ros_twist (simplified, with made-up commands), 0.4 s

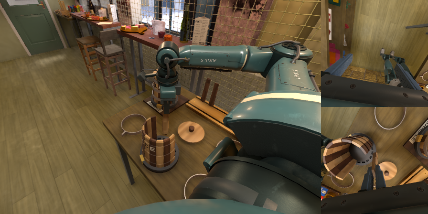R 370 -348 1060, 0 -1 -100, 75 -66 0, 7. L 372 412 1297, 0 0 -100, 0 -100 0, 110. Base. Head -43 41. Camera 91 -57 1425, 55 -51 -66, -68 -73 0

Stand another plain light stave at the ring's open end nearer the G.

right_twist: {linear: {x: 0.019, y: 0.056, z: -0.019}, angular: {x: 0.00, y: 0.00, z: 0.00}}
right_gripper: {position: 0.000}
left_twist: {linear: {x: 0.000, y: 0.000, z: 0.000}, angular: {x: 0.00, y: 0.00, z: 0.00}}
left_gripper: {position: 0.110}
cmd_vel: {linear: {x: 0.000, y: 0.000}, angular: {z: 0.000}}
head: {pan: 0.00, tilt: 0.00}
